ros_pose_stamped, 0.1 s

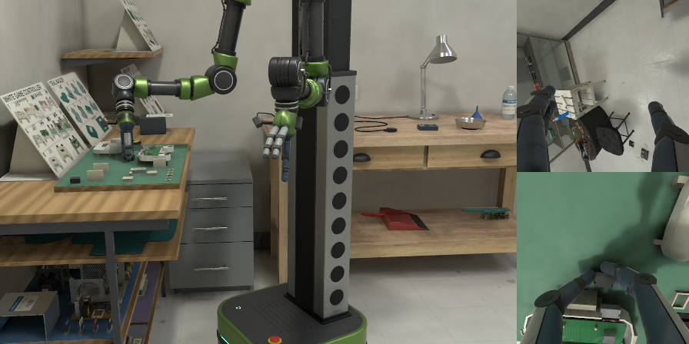R 509 -237 36, 0 0 -100, -26 -97 0, 16, tips 0 -19 146, 12 5 146, -12 22 147. L 346 470 131, 43 40 -81, -60 -54 -59, 126, tips 0 75 145, 12 -74 147, -12 -74 147. Base. Camera 1059 1621 474, -48 -84 -26, -87 50 -1
right_pose: {position: {x: 0.5093, y: -0.2369, z: 0.0361}, orientation: {x: -0.991, y: 0.131, z: 0.000, w: 0.001}}
right_gripper: {position: 0.0155}
right_thumb: {thumb_x: 0.0000, thumb_y: -0.0188, thumb_z: 0.1457}
right_index: {index_x: 0.0115, index_y: 0.0055, index_z: 0.1463}
right_middle: {middle_x: -0.0115, middle_y: 0.0222, middle_z: 0.1469}
left_pose: {position: {x: 0.3460, y: 0.4702, z: 0.1305}, orientation: {x: -0.869, y: 0.387, z: -0.121, w: 0.285}}
left_gripper: {position: 0.1261}
left_thumb: {thumb_x: 0.0000, thumb_y: 0.0752, thumb_z: 0.1454}
left_index: {index_x: 0.0115, index_y: -0.0741, index_z: 0.1465}
left_middle: {middle_x: -0.0115, middle_y: -0.0741, middle_z: 0.1465}
base: {forward: 0.0000, left: 0.0000, turn_left: 0.000}

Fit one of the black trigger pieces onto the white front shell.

right_pose: {position: {x: 0.5144, y: -0.2395, z: 0.0436}, orientation: {x: -0.990, y: 0.138, z: 0.001, w: 0.001}}
right_gripper: {position: 0.0005}
right_thumb: {thumb_x: 0.0000, thumb_y: -0.0154, thumb_z: 0.1449}
right_index: {index_x: 0.0115, index_y: 0.0057, index_z: 0.1460}
right_middle: {middle_x: -0.0115, middle_y: 0.0191, middle_z: 0.1461}
left_pose: {position: {x: 0.3462, y: 0.4703, z: 0.1304}, orientation: {x: -0.869, y: 0.386, z: -0.121, w: 0.285}}
base: {forward: 0.0000, left: 0.0002, turn_left: 0.000}
